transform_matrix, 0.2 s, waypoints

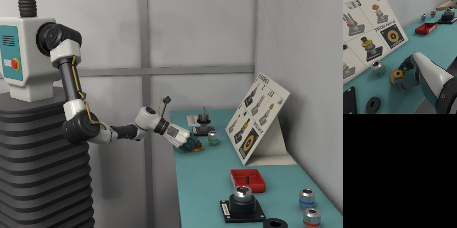R 362 -507 23, 75 -20 -63, -26 -97 0, 12, tips 15 28 124, 16 66 125, 7 45 63, -10 42 56, -22 42 51. Base. Camera -884 -1444 578, 73 63 -27, 65 -76 -2
matrix: 0.608 -0.257 0.751 0.362 -0.164 -0.966 -0.199 -0.507 0.777 -0.002 -0.630 0.023; gripper: 0.012; thumb: 0.015 0.028 0.124; index: 0.016 0.066 0.125; middle: 0.007 0.045 0.063; ring: -0.010 0.042 0.056; little: -0.022 0.042 0.051
base: 0.000 0.000 0.000

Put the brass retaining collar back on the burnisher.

matrix: 0.607 -0.257 0.752 0.361 -0.163 -0.966 -0.199 -0.507 0.777 -0.002 -0.629 0.050; gripper: 0.000; thumb: 0.017 0.035 0.123; index: 0.017 0.058 0.123; middle: 0.007 0.044 0.063; ring: -0.010 0.044 0.055; little: -0.021 0.042 0.051
base: 0.000 0.000 0.001
